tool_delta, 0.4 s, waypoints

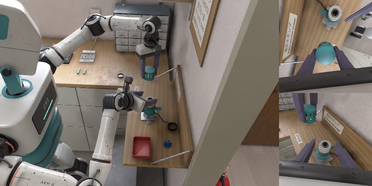R 57 719 723, 52 55 66, 78 0 -62, 68. L 66 694 865, 0 100 0, -90 0 -44, 57. Base. Camera 860, 2 69 72, 100 -3 0

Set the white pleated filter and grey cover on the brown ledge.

R481501534499500501500 L500500500500500500490 B500500500
